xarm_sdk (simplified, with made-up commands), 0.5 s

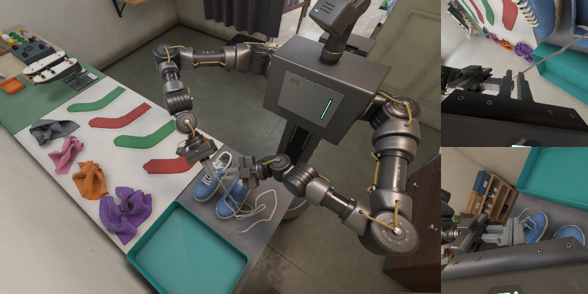R 550 -109 252, 23 77 -59, 64 -58 -51, 1. L 514 -88 229, 52 -76 -39, 57 65 -51, 12. Base. Camera 767 148 920, -41 -39 -83, -65 76 -4
right.set_servo_cartesian([549.7, -109.3, 252.2, -139.6, -38.6, 19.8])
right.set_gripper_position(4)
left.set_servo_cartesian([513.7, -87.9, 229.4, -127.8, 50.0, -176.5])
left.set_gripper_position(95)
base.move(0.0, 0.0, 0.0)

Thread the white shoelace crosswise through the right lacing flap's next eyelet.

right.set_servo_cartesian([549.9, -108.4, 251.8, -139.3, -38.9, 19.6])
right.set_gripper_position(3)
left.set_servo_cartesian([532.1, -102.2, 233.3, -127.9, 50.0, -176.5])
left.set_gripper_position(93)
